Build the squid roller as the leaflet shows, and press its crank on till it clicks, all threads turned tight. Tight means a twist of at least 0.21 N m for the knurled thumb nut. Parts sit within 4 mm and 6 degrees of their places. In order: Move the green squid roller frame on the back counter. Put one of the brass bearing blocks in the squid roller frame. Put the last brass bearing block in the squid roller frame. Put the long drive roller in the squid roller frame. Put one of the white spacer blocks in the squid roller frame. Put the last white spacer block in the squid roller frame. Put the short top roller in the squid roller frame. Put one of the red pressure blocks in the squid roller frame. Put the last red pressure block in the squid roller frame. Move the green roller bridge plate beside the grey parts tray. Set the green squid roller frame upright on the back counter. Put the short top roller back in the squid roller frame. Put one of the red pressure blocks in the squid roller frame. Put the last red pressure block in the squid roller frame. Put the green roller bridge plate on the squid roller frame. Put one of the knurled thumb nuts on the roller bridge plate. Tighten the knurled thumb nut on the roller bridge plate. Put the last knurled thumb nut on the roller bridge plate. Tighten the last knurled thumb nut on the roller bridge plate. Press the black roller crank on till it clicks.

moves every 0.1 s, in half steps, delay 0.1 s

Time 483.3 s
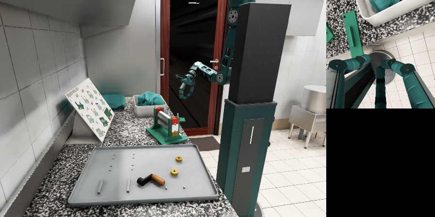C520 R534599587474595481556531577017t500467653i508505652m492505653e595558556

R430532420521446483500
R444526423519454487500
R454520430516460491500
R465514442514468493500
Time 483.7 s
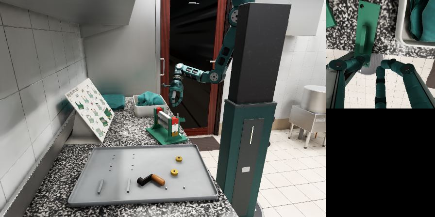C520 R519607571493599490525511596017t500467653i508505652m492505653e583555557

R473508451512474495500
R482508461508478498500
R484506469506482498500
R491502482504490500500
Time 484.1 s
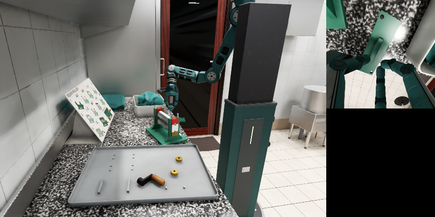C520 R513609560499600499504501600017t500467653i508505652m492505653e576554554

R498500494
hold
hold
hold
